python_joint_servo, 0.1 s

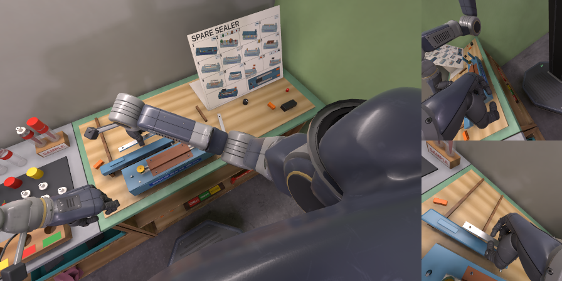R joints 0 38 -46 81 9 -89 45, 508 9 94, -20 0 -98, 98 1 -20, 3, tips 18 33 107, 19 58 108, 6 44 66, -10 41 59, -22 40 54. L joints 83 62 -104 118 90 -70 -57, 307 170 135, -1 0 -100, 0 100 0, 8, tips 17 -30 106, 18 -63 107, 7 -43 74, -10 -40 66, -21 -39 59. Torso joints 618. Base. Head -30 60. Camera 91 -32 682, 43 -25 -87, -50 -87 0
right.servo_j([0.000, 0.672, -0.810, 1.409, 0.165, -1.562, 0.791])
right.gripper.move(0.003)
right.move_thumb(0.018, 0.033, 0.107)
right.move_index(0.019, 0.058, 0.108)
right.move_middle(0.006, 0.044, 0.066)
right.move_ring(-0.010, 0.041, 0.059)
right.move_little(-0.022, 0.040, 0.054)
left.servo_j([1.452, 1.088, -1.807, 2.054, 1.574, -1.224, -1.001])
left.gripper.move(0.008)
left.move_thumb(0.017, -0.030, 0.106)
left.move_index(0.018, -0.063, 0.107)
left.move_middle(0.007, -0.043, 0.074)
left.move_ring(-0.010, -0.040, 0.066)
left.move_little(-0.021, -0.039, 0.059)
torso.move(0.618)
base.move(0.000, 0.000, 0.000)
head.move(-0.524, 1.046)

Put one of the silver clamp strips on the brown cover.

right.servo_j([0.112, 0.542, -0.843, 1.600, 0.110, -1.633, 0.740])
right.gripper.move(0.000)
right.move_thumb(0.018, 0.037, 0.104)
right.move_index(0.019, 0.053, 0.106)
right.move_middle(0.006, 0.045, 0.066)
right.move_ring(-0.010, 0.041, 0.060)
right.move_little(-0.021, 0.040, 0.054)
left.move_thumb(0.017, -0.030, 0.105)
